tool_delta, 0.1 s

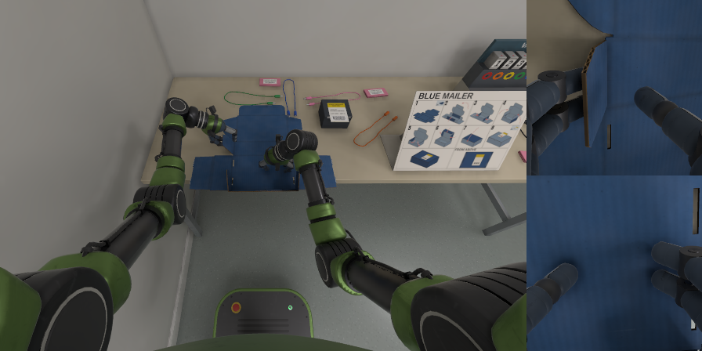R 52 755 507, 3 97 25, 100 -4 1, 55, tips 0 -37 145, 12 36 146, -12 36 146. L -140 716 616, 37 91 18, 93 -37 -7, 31, tips 0 24 145, 12 -24 147, -12 -23 147. Base. Head 0 58. Camera 1577, 0 85 53, 100 0 0

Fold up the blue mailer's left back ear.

R496499516500499500513t500489501i500500500m500503502 L503538502495507503499t500500500i500502500m500501500 B500500500
